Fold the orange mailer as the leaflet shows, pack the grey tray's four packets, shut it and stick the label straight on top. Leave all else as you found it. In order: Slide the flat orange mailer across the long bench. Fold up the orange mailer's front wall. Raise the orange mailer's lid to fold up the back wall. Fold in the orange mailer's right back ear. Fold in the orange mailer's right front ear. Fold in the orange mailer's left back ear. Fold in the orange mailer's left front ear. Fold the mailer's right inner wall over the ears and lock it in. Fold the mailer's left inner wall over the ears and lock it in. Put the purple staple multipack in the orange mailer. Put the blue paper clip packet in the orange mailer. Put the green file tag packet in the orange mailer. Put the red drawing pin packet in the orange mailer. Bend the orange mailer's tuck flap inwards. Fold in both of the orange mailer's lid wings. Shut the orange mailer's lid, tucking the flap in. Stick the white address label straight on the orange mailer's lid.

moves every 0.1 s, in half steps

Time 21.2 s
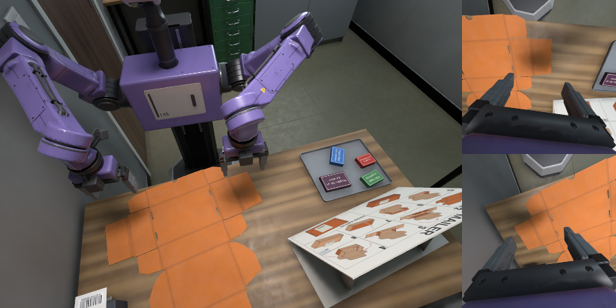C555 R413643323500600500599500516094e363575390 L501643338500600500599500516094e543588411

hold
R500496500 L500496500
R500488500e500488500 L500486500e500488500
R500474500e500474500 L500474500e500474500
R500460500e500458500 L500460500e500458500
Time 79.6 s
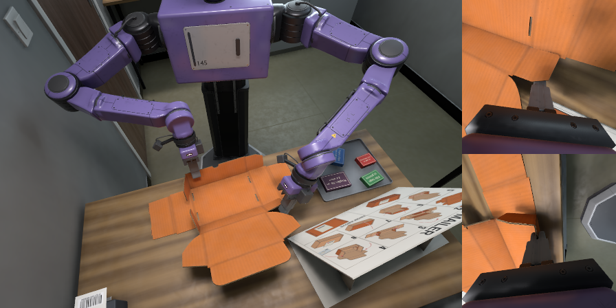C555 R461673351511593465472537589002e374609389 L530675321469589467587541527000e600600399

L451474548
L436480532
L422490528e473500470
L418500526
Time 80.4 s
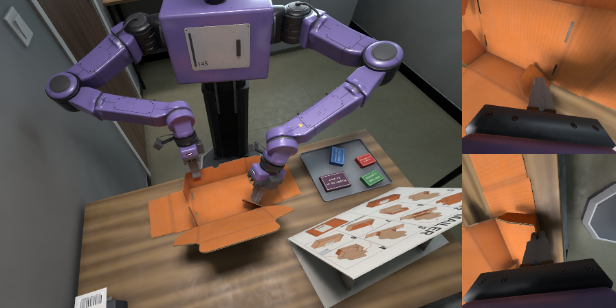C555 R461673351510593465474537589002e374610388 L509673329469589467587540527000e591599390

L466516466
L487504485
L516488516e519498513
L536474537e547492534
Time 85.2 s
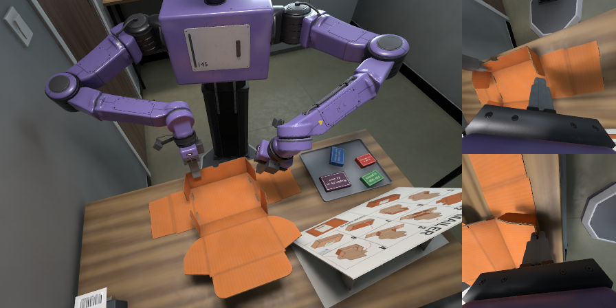C555 R461673351511593465473537589002e374610388 L513659348468593517592535482000e594595392

L502484475481566490500
L504488473481566490500
L503488472481566490500
L501490470481566490500e469502479
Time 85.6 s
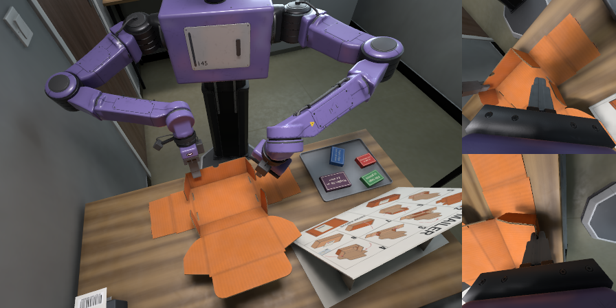C555 R461673351511593465473537589002e374609388 L513657342483597517574524437000e588593387

L500494472481566490500
L497500471481566490500
L494508474481568490500
L491512476481562490500e474510485
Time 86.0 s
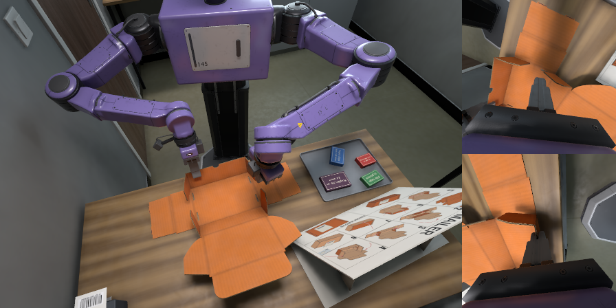C555 R461673351511593465473537589002e374609388 L513657337495599510542511410000e582594383

L493510485486542493500e484514490
L496504493495520497500
hold
hold
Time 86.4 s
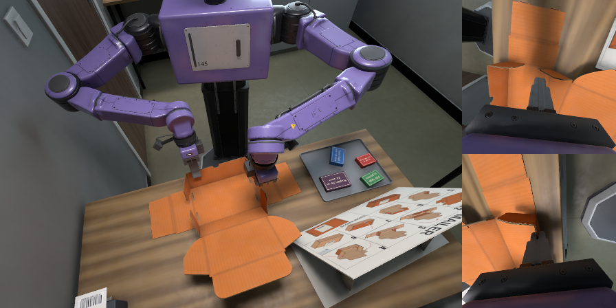C555 R461673351511593465473537589002e374609388 L512658336499600506530507405000e580596382

hold
L505504496498500501540
L511510494498500501540
L511516494500500500540
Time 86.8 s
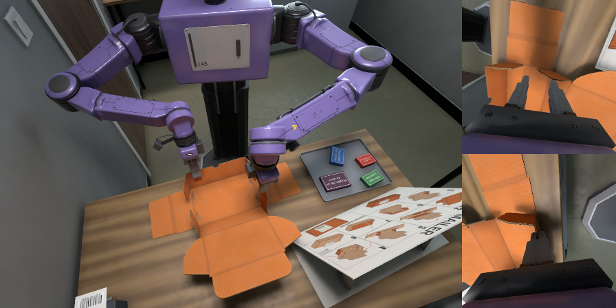C555 R461673351511593465473537589002e374609388 L513658335498600506529506405040e581596382

L506520498500500500540
L500524500500500500535
L500526500
L500522500
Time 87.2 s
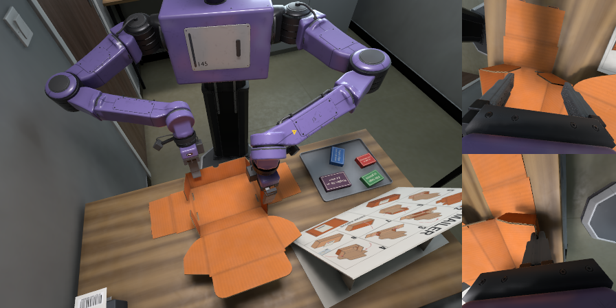C555 R461673351511593465473537589002e374609388 L514663335498600506529506405094e581598382

L500516500
L496508508
L494504518497500500500
L490502526
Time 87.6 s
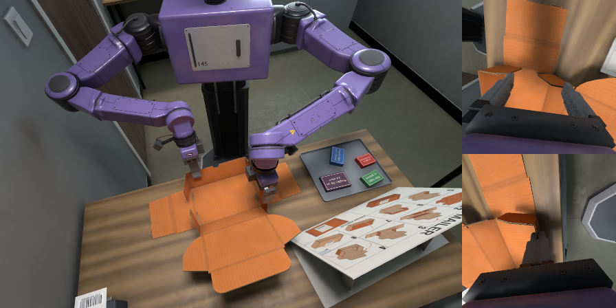C555 R461673351511593465473537589002e374609388 L513664337498600505530505405094e581598383

L492502528
L492502528e505506503
L490502526503500500500
L489504527506500501500
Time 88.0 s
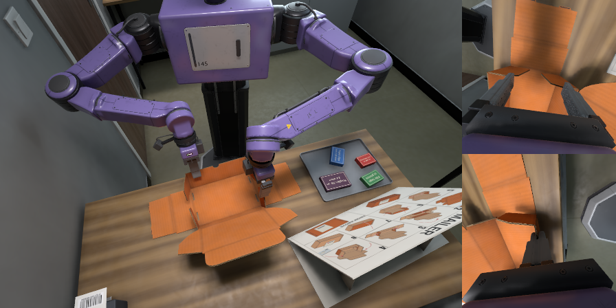C555 R461673352511593465473537589002e374609388 L511665341498600505530505405094e582599383

L490506526
L494510518499500498500
L498514510490500498500
L500514503490500498500
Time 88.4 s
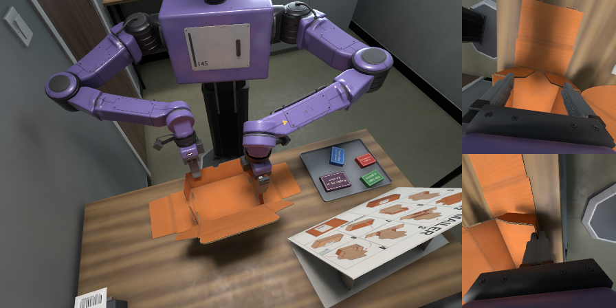C555 R461673352511593465473537589002e374609388 L510666344500600501530501405094e583598384

hold
hold
hold
R500500500500500500540 L497512500500500500495
R499498498503500500540 L496514498
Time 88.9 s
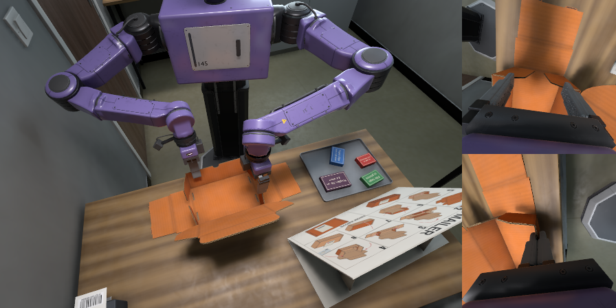C555 R461673352511593465473537589020e374609388 L510666344500600501530501405092e583598384

R499488493514500504540 L496514498
R498474488525500508500e519482479 L496516498499500498495
R503452487535498510500e525468471 L496516498
R501438486536502509500e530460470 L496516498499500498495
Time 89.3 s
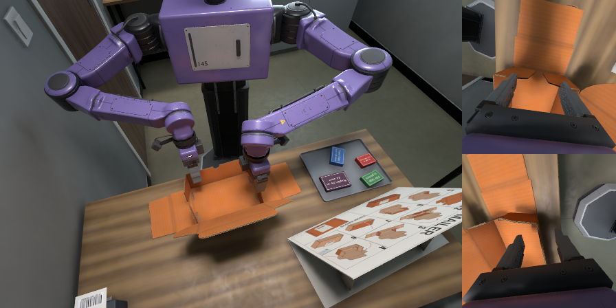C555 R461669351507597477471524593060e376606385 L509666344500600501530501405083e582598383

R487444472527520504500e522460479 L497518500500500500500
R471462456517542499500e503474495 L497518500500500500495
R457480445510558497500 L496518498
R453484440507562496500 L496518498499500498495
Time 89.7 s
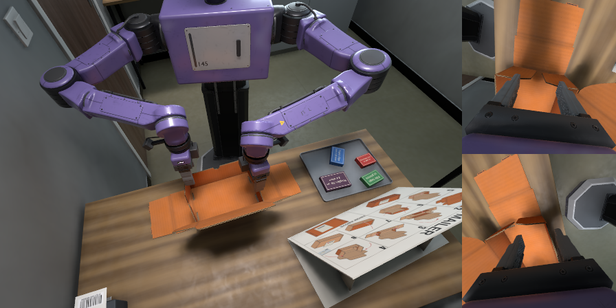C555 R457660344503599489491511599060e378601383 L509666344500600501529501404072e582599383

R453486437507562496500 L496518498
R456484438506562498500 L497518500498500501495
R456486440507562496500e502490496 L497518500
R454492442506562498500e503496497 L497518500500498500495
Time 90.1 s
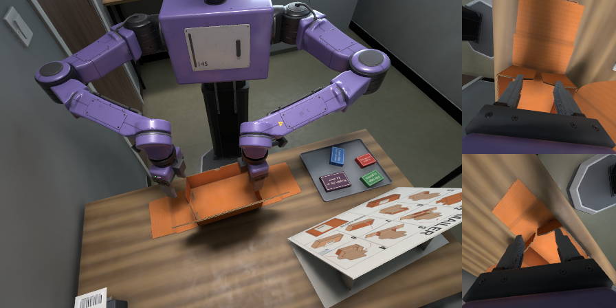C555 R449657333501600493531507595060e378597383 L508667343500600500529500404060e581599383

R453506446507560496500
R449522451507560496500 L497518500500500500495
R451540460507562496500 L497520500
R456550469506562498500 L497518500500500500495
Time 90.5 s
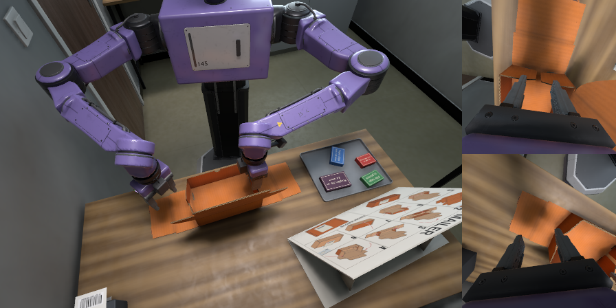C555 R441659325502600497561502580060e378597383 L508667343500600500530500404049e581599382

R461560478506562498500e500522500 L497518500
R466564481506560498500e502524499 L497516500500500500495
R473570486507560496500e503530500 L497516500
R485568492507558496500
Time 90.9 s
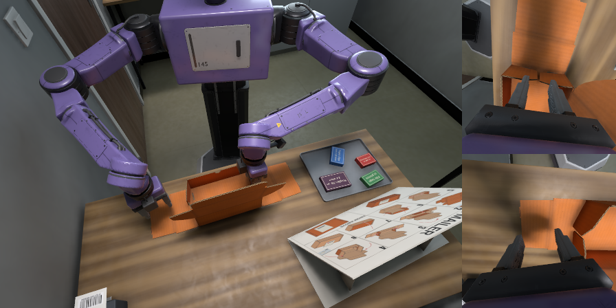C555 R434672321503600501589497546060e379601383 L508668343500600499530499405039e580600382

R493548495503540497500
R497526497
R500506497500504500500
hold
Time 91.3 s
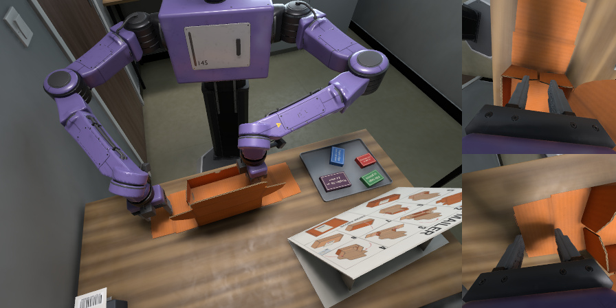C555 R433678321504600502595496529060e379603383 L508668343500600499530499405038e580599382

hold
R499518498500500500534 L497514500500500500508
R497534497
R500540497
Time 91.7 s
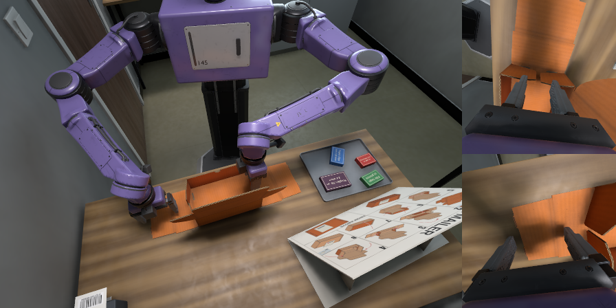C555 R433680321504600502596496529094e380604383 L507668343500600499530499405045e580599382

R503530497
R511518501
R518508503
R519504505 L501518502503500500500
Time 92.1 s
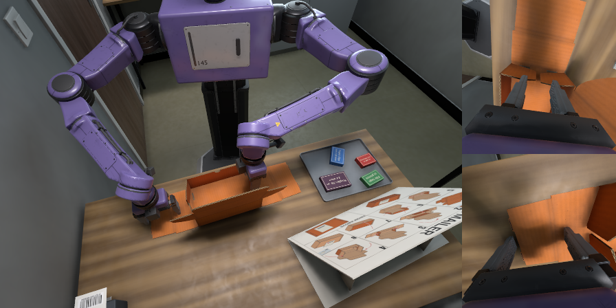C555 R434684321503600501596497529094e381605382 L507668342500600499530499405045e580599382

R518502503
R510500500
R507496499
R507490499
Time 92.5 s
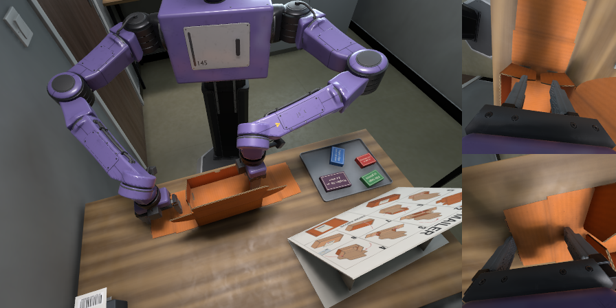C555 R435683321503600501596497529094e382605382 L507668342500600499530499405045e580599382

R507488499
R507488499e494502505
R507488499
hold
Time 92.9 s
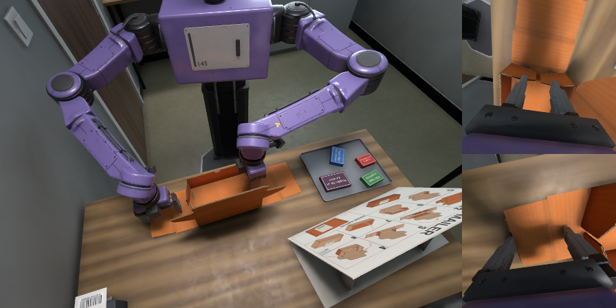C555 R435681321503600501596497529094e381605382 L507668342500600499530499405045e580599382

R507494499
hold
hold
hold
R503506497
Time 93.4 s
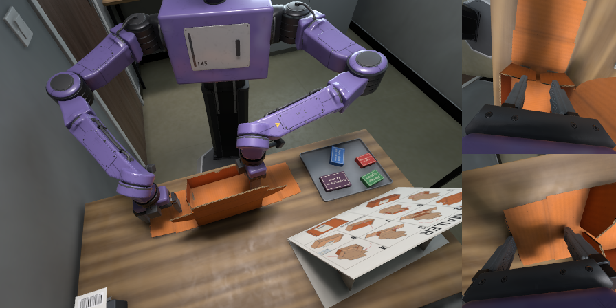C555 R435681321503600501596497529094e381605382 L507668342500600499530499405045e580599382

R500512497
R493514495
R488510495
R491510495
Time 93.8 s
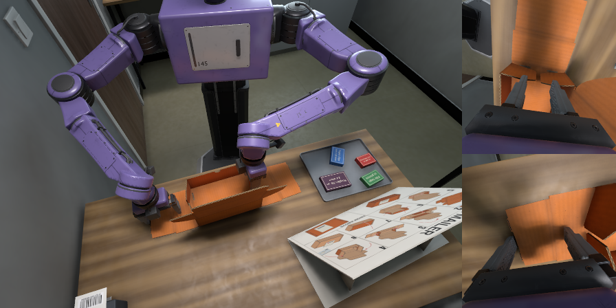C555 R434683321504600502595496529094e381605382 L507668342500600499530499405045e580599382

R497510497
R507510499
R511504501500500497500
R514498501503500487500
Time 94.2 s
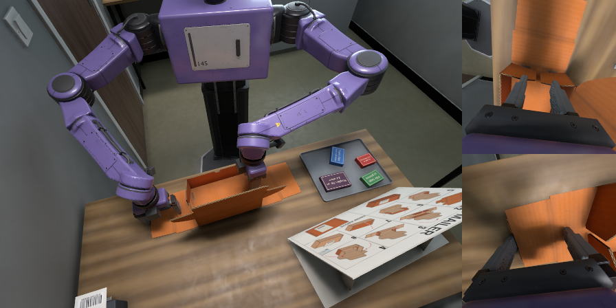C555 R435683321504600501596495529094e381606382 L507668342500600499530499405045e580599382

R511492501508500475500
R506486501512500464500
R503482500514500457500
R502480499513500456500e478522521
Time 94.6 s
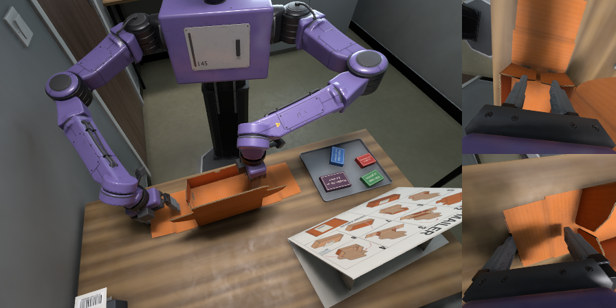C555 R435680321525596508592473528094e378607384 L507668342500600499530499405045e580599382

R502480499513500456500
R502478499514500457500
R500478497514500457500
R500478497513500456500
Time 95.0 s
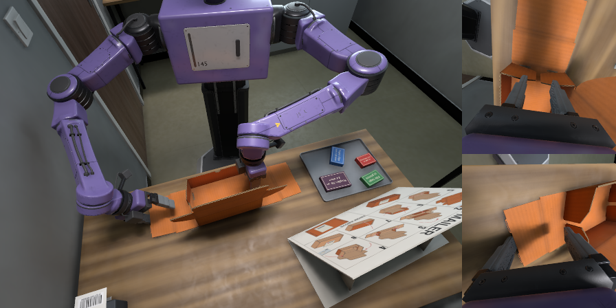C555 R434676321550585515582448525094e375610387 L507668343500600499530499405045e580599382

R499480496513500456500
R499480496513500456500
R497480497512500461500
R499474498508500472500
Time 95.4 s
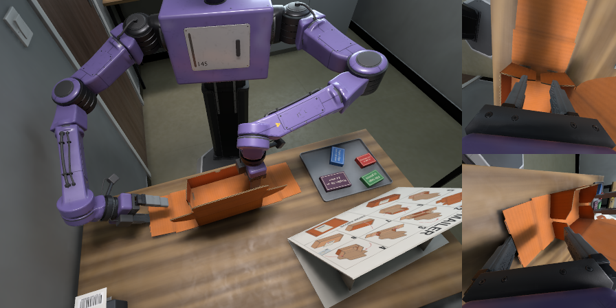C555 R434672321570568522565427520094e376614388 L507668343500600499530499405045e580599382

R504462502e494500505
R518446506e485486510
R530434509e484480508
R550426513
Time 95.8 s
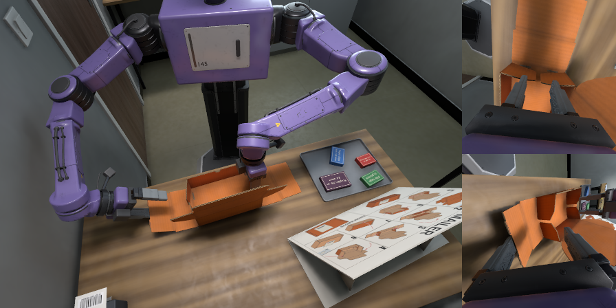C555 R436664322572565522562424519094e374612389 L507668343500600499530499405046e580599382

R567426518
R582436520
R590452524
R586470522e511496488
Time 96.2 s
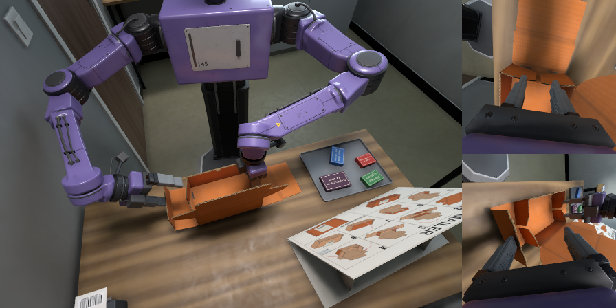C555 R451651327572566522563425519094e373608389 L507668343500600500530500405046e580599382

R572484518e511502491
R545494510
hold
hold
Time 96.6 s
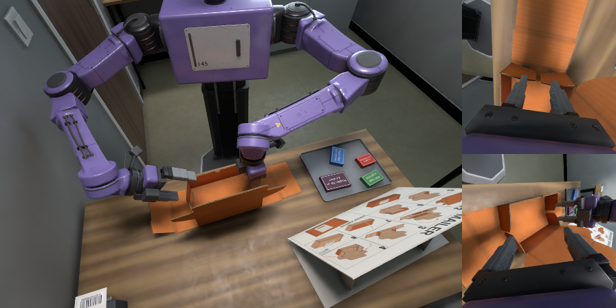C555 R459650329572565522562424519094e375608387 L507668343500600499530499405045e580599382

R500502497
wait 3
R502504496
R503504495
hold
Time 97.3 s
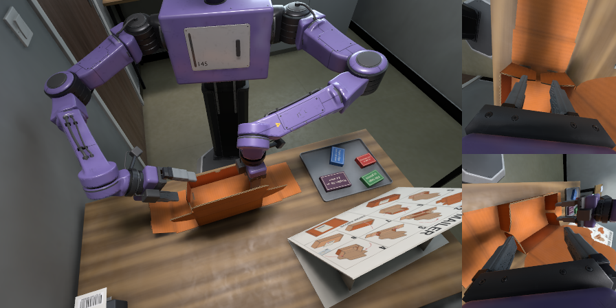C555 R459650329572565522562424519094e375608387 L507668343500600499530499405045e580599382

R502502496
hold
hold
R478514489497500515500
R455528483491500530500
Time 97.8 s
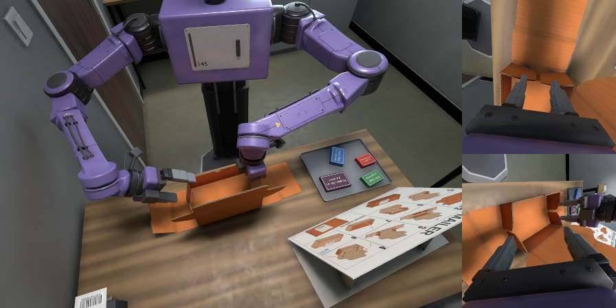C555 R457651328569569522566428520094e375608387 L507668343500600499530499405045e580599382

R438538479489500540500
R435540478488500541500
R436540476488500541500e502488496
R436538476488500541500
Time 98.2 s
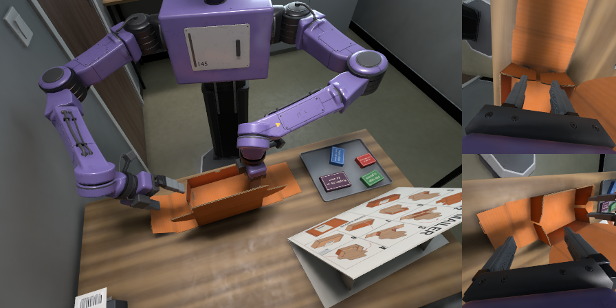C555 R445658324549586515582449525094e374604387 L507668343500600499530499405045e580599382

R437542477488500541500
R441544479488500541500
R451554481488500541500
R463562487488500541500
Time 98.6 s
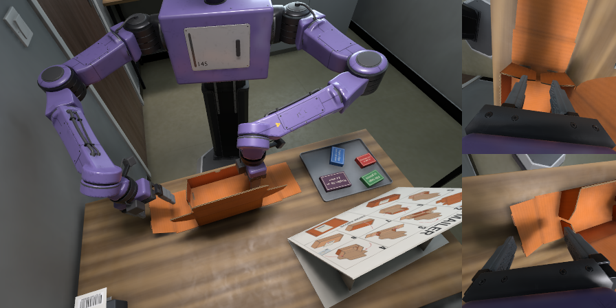C555 R435667321526596508592473528094e375602386 L507668343500600499530499405045e580599382

R480570491488500541500e522508482
R491570495489500540500e526516481
R499552496492500528500e521514485
hold
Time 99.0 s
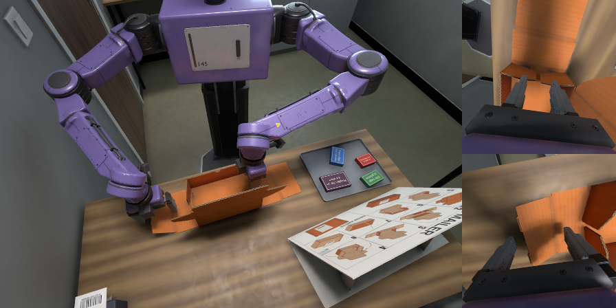C555 R433677320505600502595494529094e379604383 L507668342500600499530499405045e580599382

hold
hold
R501518502
R504532502
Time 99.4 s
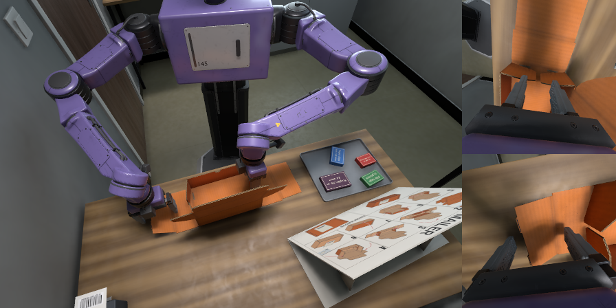C555 R433679320504600501595496529094e380604383 L507668342500600499530499405045e580599382

R504538502
R507528499
R511516501
R518508503
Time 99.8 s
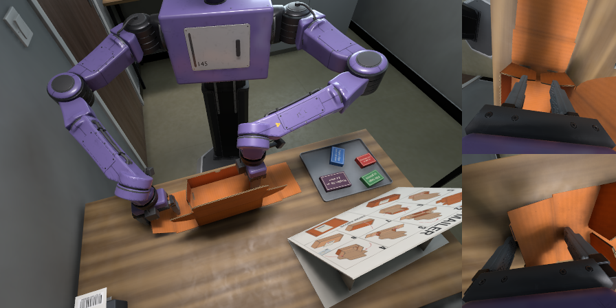C555 R434684321504600501595496529094e381606382 L507668342500600499530499405046e580599382

R519506505
R518504503502500499500
R511500501
R508496501
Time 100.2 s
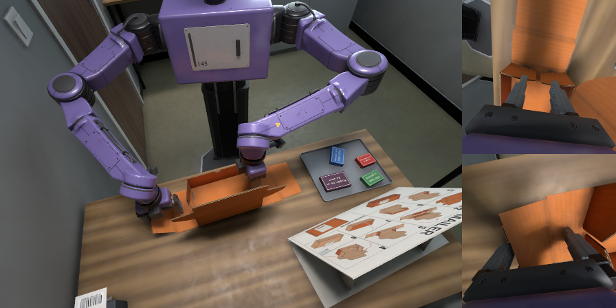C555 R436684321503600501595496529094e382606381 L507668342500600499530499405045e580599382

R504492499
R502488499
R500488497
R500490497
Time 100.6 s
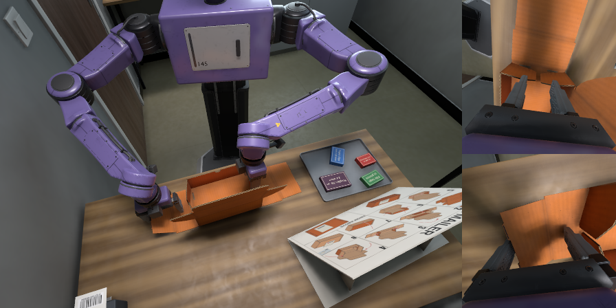C555 R436681321504600501595496529094e381605382 L507668342500600499530499405045e580599382

R502494499
R502498499
hold
hold
R489502493
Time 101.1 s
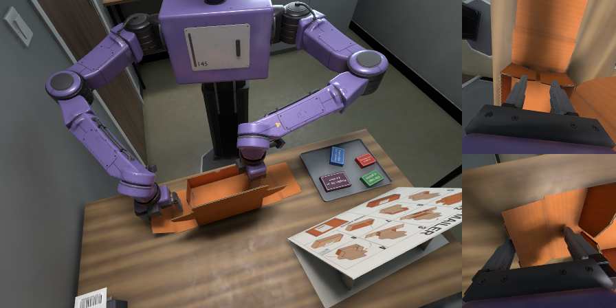C555 R436681321504600501595496530094e381604382 L507668342500600499530499405045e580599382

R480502491e492508506
R480508491
R489514496
R497518497
